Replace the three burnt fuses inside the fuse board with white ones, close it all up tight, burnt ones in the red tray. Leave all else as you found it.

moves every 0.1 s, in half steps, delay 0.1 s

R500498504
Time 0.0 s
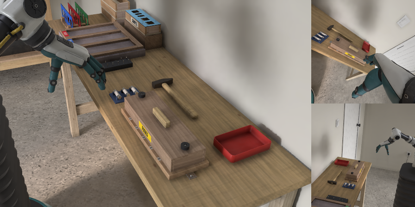C534 R456613435500600500595500530096t515488623i521606624m504606625r487607622l472604602e398587360

B501496505
B503487519
R502498500 B507476536
B510466551
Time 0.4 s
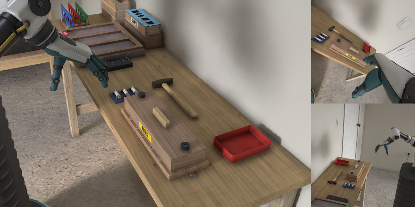C534 R459612438500600500594500535096t515488623i521606624m504606625r487607622l472604602e407587358

B512459560
B513456564
B513458562
B511464554
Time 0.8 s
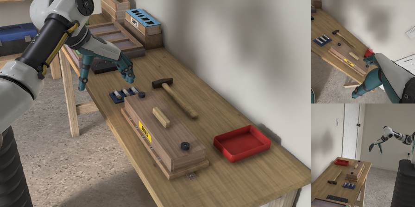C534 R476613442499600501586500552096t515488623i521606624m504606625r487607622l472604602e437587356

B508473541
B504484524
hold
hold
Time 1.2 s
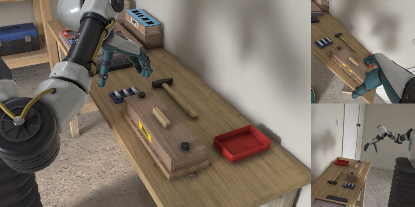C534 R483613447499600500581500559096t515488623i521606624m504606625r487607622l472604602e451589359

hold
hold
hold
hold
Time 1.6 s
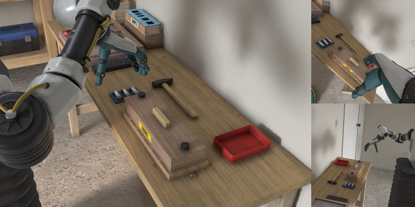C534 R482613447500600500581500558096t515488623i521606624m504606625r487607622l472604602e451587358

hold
hold
hold
R498492504
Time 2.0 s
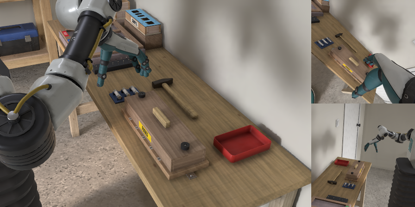C534 R482613447500600500581500558096t515488623i521606624m504606625r487607622l472604602e451588358

R500480502e498474494
R500464502e496458494
R498448502e496446496
R496450504e498450496
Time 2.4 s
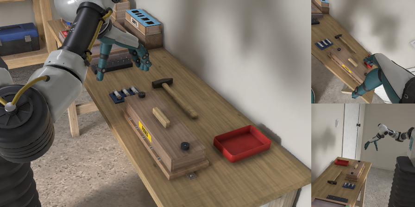C534 R482604446500600500581500558096t515488623i521606624m504606625r487607622l472604602e451581358

R498454504e498454496
R500462504e496456494
R498480504e496470494
R498494504
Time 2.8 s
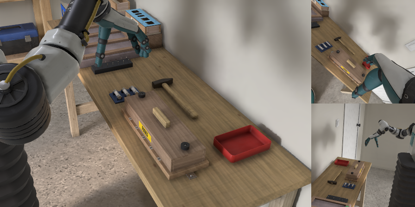C534 R482598447500600500581500558096t515488623i521606624m504606625r487607622l472604602e450574358

hold
hold
hold
hold
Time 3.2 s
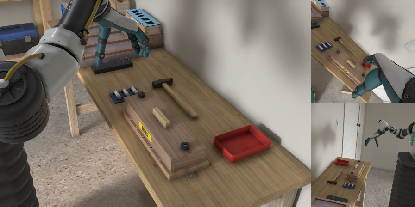C534 R482599447500600500581500558096t515488623i521606624m504606625r487607622l472604602e450575358

hold
R498498506502502504500
R496502508504504508500
R495506510509506514500
R493510512511508519500
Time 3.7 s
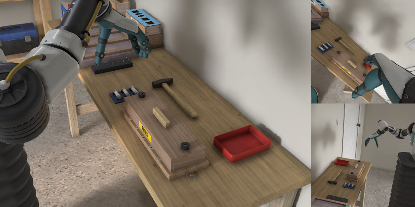C534 R481600448492600505583504556096t515488623i521606624m504606625r487607622l472604602e450575358

R491514515513512523500
R491514518518516529500
R489516521520518535500
R491516522522522539500
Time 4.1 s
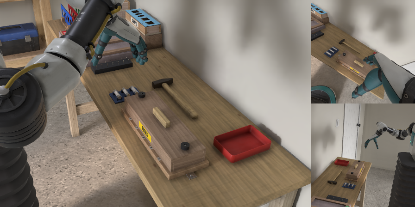C534 R478604452472594520587516547096t515488623i521606624m504606625r487607622l472604602e448578359

R493518524526526543500
R497516528529532549500
R501514528531538554500
R510512530535544558500
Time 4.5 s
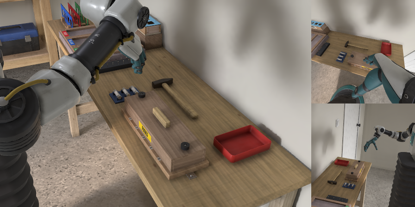C534 R478607458449571549586540531096t515488623i521606624m504606625r487607622l472604602e445584360

R524512531537550564500
R538508532541556566500
R552504533541562564500
R564502531541566558500
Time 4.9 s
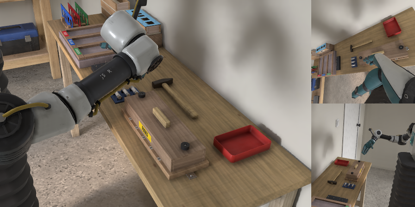C534 R488607466455525586569571515096t515488623i521606624m504606625r487607622l472604602e440592363

R574500528543566554500
R579496524547566552500
R581488522549568548500
R581482520550566543500
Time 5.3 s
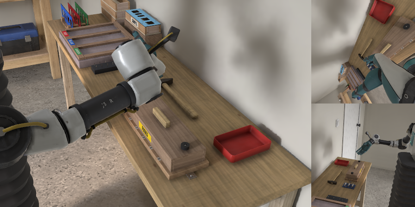C534 R507604471500483599545588515096t515488623i521606624m504606625r487607622l472604602e435601369

R579476516552564539500
R577470510556562537500
R568464504562558535500
R560460499568556533500
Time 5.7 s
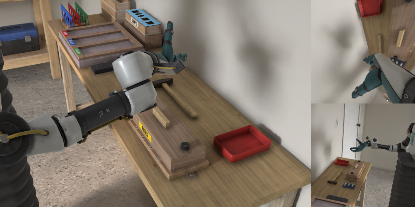C534 R523598471543455578532589533096t515488623i521606624m504606625r487607622l472604602e432609380

R552458493572552530500
R543456488576548528500
R535458482579546526500e487524565
R525460477585542524500e487520565
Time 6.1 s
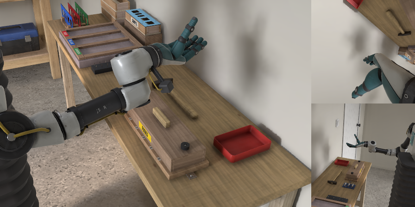C534 R535591466575438525533567566096t515488623i521606624m504606625r487607622l472604602e428615394

R516460469589538519500
R512468461591536517500
R508474454595532515500
R505482446599530513500
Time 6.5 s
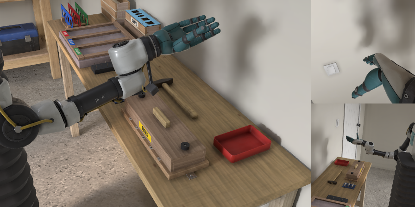C534 R538585456581453465548519586096t515488623i521606624m504606625r487607622l472604602e426618407

R503492440599530511500
R503504436599530511500
R505518434599530513500
R505530436599530513500
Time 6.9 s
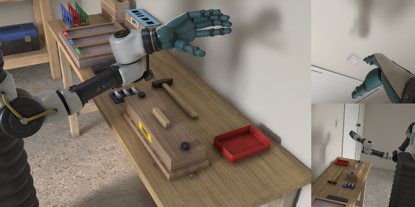C534 R539591438569508428568461562096t515488623i521606624m504606625r487607622l472604602e427618415

R501542442593530513500
R499546452585530516500
R496550462579530518500
R493550474571528516500
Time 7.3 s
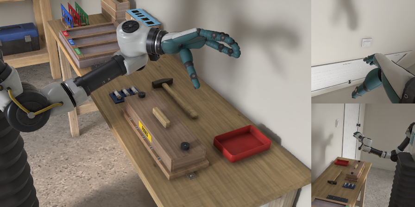C534 R539602430552554434581445520096t515488623i521606624m504606625r487607622l472604602e430616418

R491548484565526517500
R488544493559526517500
R484542499551524519500
R482540505547522520500
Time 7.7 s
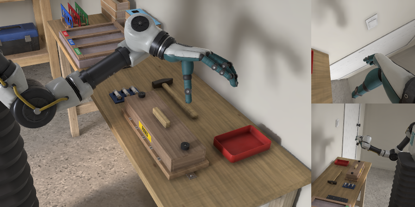C534 R536615428533584457587456480096t515488623i521606624m504606625r487607622l472604602e433615419

R480534509541522518500
R479530511537520518500
R479526513533518518500
R481522513529516517500
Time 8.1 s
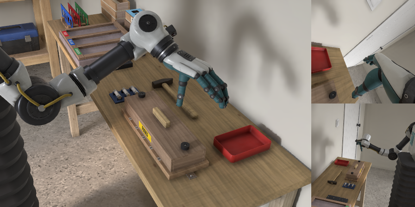C534 R531623431516596479587476457096t515488623i521606624m504606625r487607622l472604602e435613419

R481518513525516515500
R481514513521514513500
R483510513517510513500
R485506511513508511500
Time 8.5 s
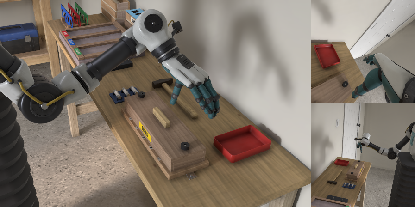C534 R528627435505600494584493446096t515488623i521606624m504606625r487607622l472604602e437612420

R488504507510508507500
R490502505508506506500
R492500504
hold
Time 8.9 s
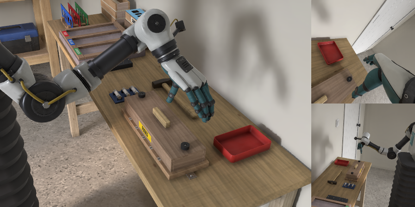C534 R526629436500600500582500443096t515488623i521606624m504606625r487607622l472604602e438612420

hold
R498496500500500500500
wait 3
R496494500
R494492500
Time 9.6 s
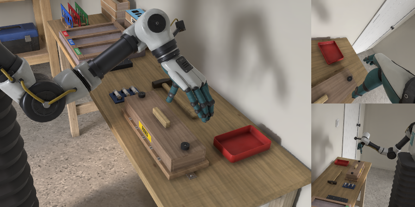C534 R526629436500600500582500443096t515488623i521606624m504606625r487607622l472604602e438612420

hold
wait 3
Ri501500500r500492501l500498501
Ri502500500m501500500r500462496l502480507
Ri502500500m502500500r502438471l505449498
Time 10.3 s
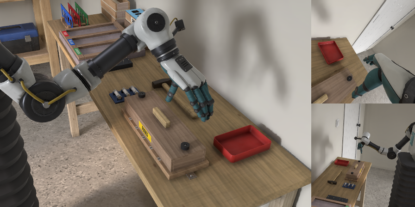C534 R525628436500600500582500443096t515488623i522606624m504606625r487601622l472602603e438612420

Rm502500500r502448450l507439471
Rr503476452l505460452
Rr501496474l502487463
Rl500501483
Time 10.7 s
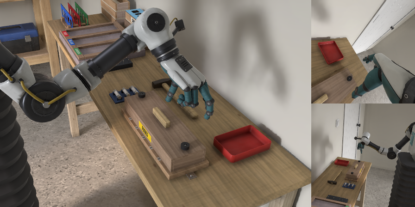C534 R525628436500600500582500443096t515488623i523606624m506606625r490540571l479537569e437612420

Rr500500498l500501496
R498498500500504500500r500500499l501500498
R498504500500508500500l501500499
R496512500500516500500
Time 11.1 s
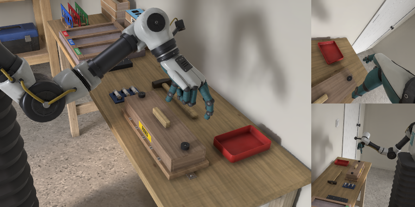C534 R525628436500600500581500441096t515488623i523606624m506606625r490540566l479539560e438612421

R496520500500526500500
R498524500500534500500
R498528498500538500500
R498530498500540500500
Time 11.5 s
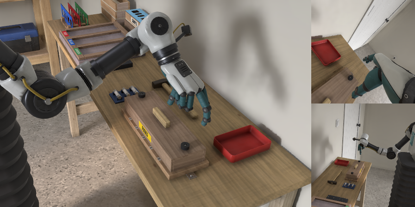C534 R525635436500600500564500424096t515488623i523606624m506606625r490540566l479539560e439610425

R498530498500538500500
R498530498500538500500
R498530498500538500500
R496530498500538500500
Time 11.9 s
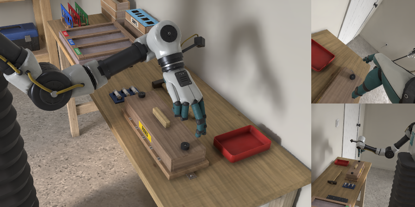C534 R526641435500600500544501410096t515488623i523606624m506606625r490540566l479539560e442607429

R496528498500536500500
R498520498500530498500
R498514498498522498500
R498506498500512500500
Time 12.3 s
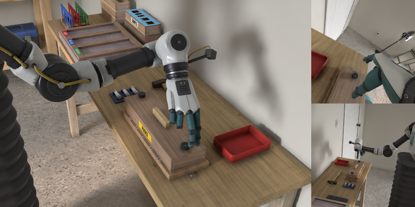C534 R526647435500600500520500402096t515488623i523606624m506606625r490540566l479539560e445604432

R496500500
R498496500500502500500
hold
hold
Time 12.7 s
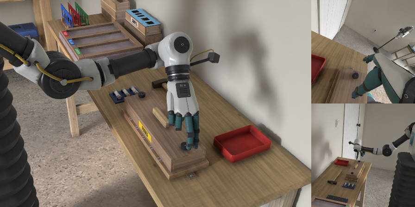C534 R526648435500600500516500401096t515488623i523606624m506606625r490540566l479539560e445603432

hold
Rt500511501i500485501m500488500
hold
Rt500514501i501488500m500488500
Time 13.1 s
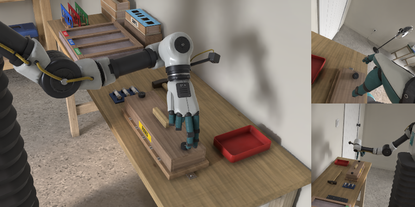C534 R526648435500600500516500401083t515497624i523593626m506597625r490540566l479539560e445603432

Rt500512500i501489500m500488500
Rt500512500i500488500m500488500
Rt500511500i500488500m500488500
Rt500511500i500489500m500488500
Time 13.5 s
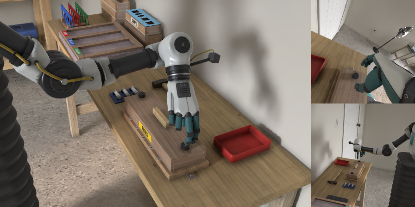C534 R526648435500600500516500401051t515512625i524577625m506581625r490540566l479539560e445603432

Rt500510500i500495500m500490500
Rt500508500i500496500m500495500
Rt500503500m500497500
Ri500497500m500498500
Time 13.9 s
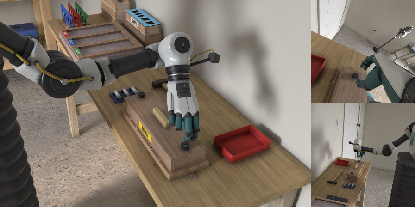C534 R526648435500600500516500401036t515521625i524572626m506573625r490540566l479539560e445603432

Rt501511498i499493499m500493498r500500498l500500498
R496500500t500501500i500501500m501500500r499500500l500500499
R496510500i500502500m500502500r500500501
R496522500m500503501r500500501l500500501
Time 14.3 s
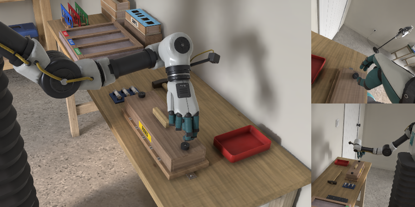C534 R525649435500600500516500401032t515524624i524571625m507571625r490540566l479539559e445604432

R498534500i500501500
R498538500
R496534500
R496524502
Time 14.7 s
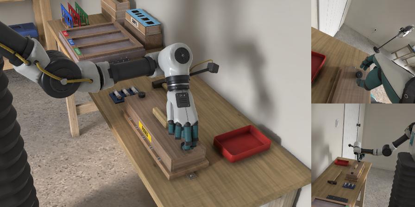C534 R525657435500600500516500401035t515522625i524572625m506572625r490540566l479539560e445603433

R496514500
R498504500
hold
hold
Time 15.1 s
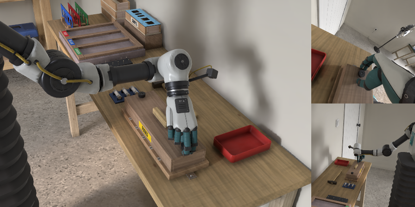C534 R525660435500600500516500401035t515522625i524572625m506572625r490540566l479539560e445603433

hold
R498498500
R498502500
R496502500500498500500
hold
R496502500500500500500
hold
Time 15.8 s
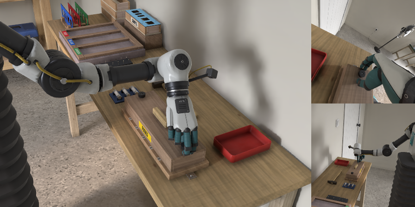C534 R526660435500600500517500401035t515522624i524572625m506572625r490540566l479539560e445603433

Rt500506500i500494500m500494500
R492496498500498500500t501510498i500494499m500495499
R488492499500496500500t503534488i498484495m499485494r500500497l500501498
R490490499498496500500t507549473i497475490m499476488l501500497
R494492496498494500500t507549468i497474489m499477488r500500497l501501497
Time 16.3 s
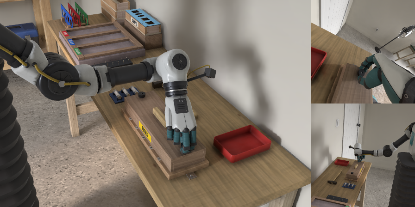C534 R524660435500600500519500402015t517533623i524564624m506562622r490540564l479539558e443605432

R496492496500482500500i496473488r500500497l501501497
R498492496500468498500t506548468i495473488m498478489r500500497
R496492494500462498500i497471487r500500497l500500498
R498492494500462498500r500500497l500500498
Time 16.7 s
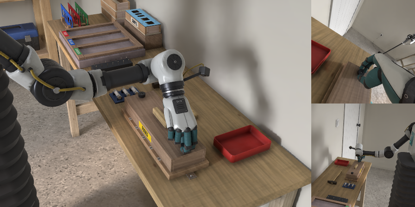C534 R524659434500600500541500409015t517533623i524564625m508562623r490540560l479540554e439609429

R500492496500462500500t504545472i495474489m497480490l500500498
R500494498500458500500t505542475i497477490m496482491r500501497l500501498
R502494498500432500500t506539479i497479492m497484492l500501498
R502494496500404500500t508534483i496481493m499488494
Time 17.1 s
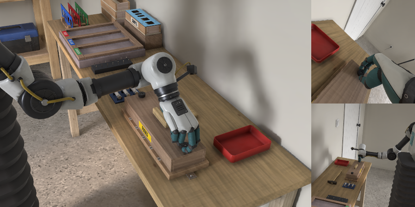C534 R525660434499600500568501426013t512534623i522564624m505559623r490541557l478541552e433614422

R502492496500390498500t508533484i499482493m501490495r500501499l500501499
R502492498500396498500t507531485m500491495
R502492498500432498500t507530487i498483494m500491496r499502499
R502492500500472498500t506529487
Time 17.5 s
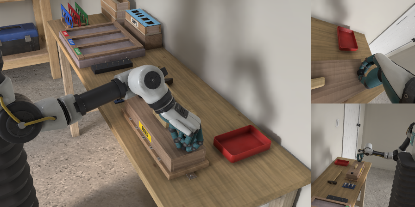C534 R525659434500600500599500486014t514533623i524564625m506560623r490542556l478542551e427618405

Rm499491496
Ri497484494m500492496
R500494498502502500500t504522491i498488496m500494497
R495494482502516500500t502508498i499496499m500498499
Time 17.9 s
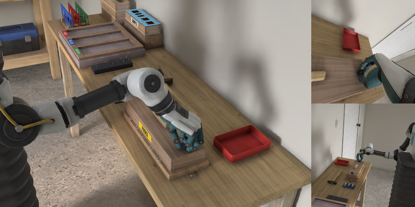C534 R525659433500600500599500487014t514533623i524564625m506560623r490543556l478542551e427618404

R488494467500532500500t500499500i500501500m500501500
R475494475498540500500t499496500i500502500m500504501
R468496502498540500500t499492501i500504500m500507501
R482496537498540500500t500491501i500503500m500507501r500498504l501498503
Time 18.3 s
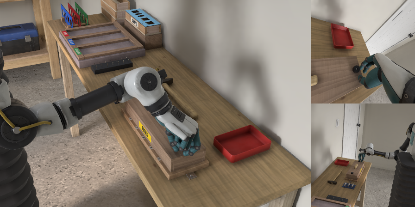C534 R520659430500600500591500459022t515529623i524569625m506564624r490543556l478542551e424619406

R503496560500540500500t500494501m500506501r500499504l500499503
R530496567502538500500r500498507l501498505
R547498556500538500500m500502501l500499503
R553498521502538500500i499492499r500499505
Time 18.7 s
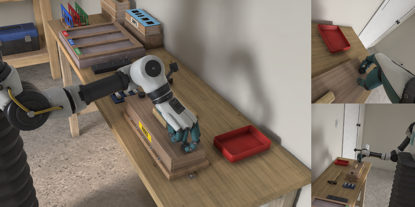C534 R527659440500600500575500434031t515524624i524569625m506572626r490540563l478540556e432614424

R547498478500538500500i500499500m501494499r500500502l500500502
R513496447500540500500r500500502
R477494441500540500500m501500500
R446496457500538500500m500501500l501500502
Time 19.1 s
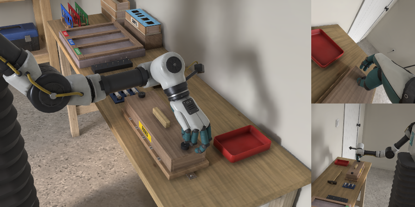C534 R530659433500600501556501417031t520523624i524569625m507569625r490540566l478540558e439610424

R435496477498540500500t495502500
R441498513498540500500
R466496548500538500500t494507499
R507496558500534502500t499502500
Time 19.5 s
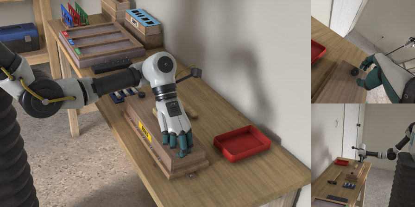C534 R519659434501600501530500405030t514524624i524569625m506570625r490540566l479540559e436611428

R542496544498528502500
R561496525500514500500t501499500i500497500
R562496507i500491499
R545496482m501493499
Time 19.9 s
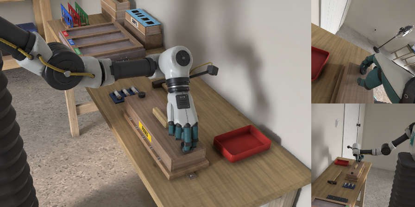C534 R531659438500600500517500401031t514524624i524569625m506572626r490540566l479540559e450597438

R518496455t501500500i500499500m500493499
R481496451m500498500
R452494464i500501500
R435496483m500501500
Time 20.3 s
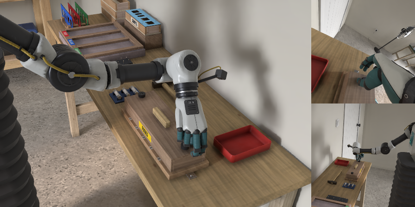C534 R528659430501600500517500402031t521523625i524569625m506568625r490540566l479540559e447603431

R434498501t494502500
R447500525t489507499
R476496545t492508499
R515496549t498502499
